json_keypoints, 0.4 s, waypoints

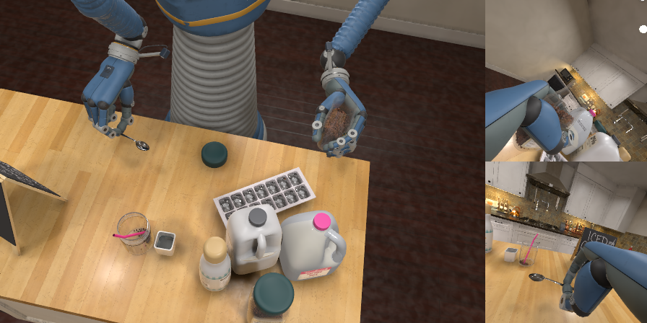R 396 -581 125, 36 -18 -92, 33 -89 31, 0, tips 30 62 176, 34 84 179, 11 70 110, -19 66 98. L 778 -95 193, 34 -93 -14, -94 -34 -2, 20, tips 27 -49 196, 37 -101 197, 8 -89 198, -22 -100 193. Camera 1205 -733 1246, -40 32 -86, 55 83 5
{"right": {"points": [353.1, -558.4, 235.3, 392.6, -571.6, 122.3, 399.1, -589.5, 128.5], "thumb": [29.5, 62.1, 176.1], "index": [33.8, 84.2, 179.1], "middle": [11.3, 70.3, 110.0], "ring": [-18.5, 66.1, 98.2]}, "left": {"points": [737.3, 16.1, 209.8, 759.5, -102.2, 192.8, 797.0, -88.6, 193.5], "thumb": [27.0, -49.1, 195.5], "index": [37.1, -100.8, 197.4], "middle": [7.7, -88.9, 198.1], "ring": [-21.6, -100.1, 192.6]}}

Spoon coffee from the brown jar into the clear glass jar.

{"right": {"points": [308.9, -559.1, 161.8, 350.9, -543.3, 50.1, 355.4, -562.8, 50.8], "thumb": [29.7, 65.3, 174.9], "index": [33.7, 80.2, 177.0], "middle": [11.3, 70.3, 111.0], "ring": [-18.5, 66.1, 98.3]}, "left": {"points": [737.5, 15.8, 211.4, 766.7, -99.9, 193.2, 790.1, -91.4, 193.7], "thumb": [29.6, -73.4, 188.8], "index": [36.9, -89.4, 194.8], "middle": [8.0, -83.4, 196.0], "ring": [-21.4, -98.2, 192.2]}}
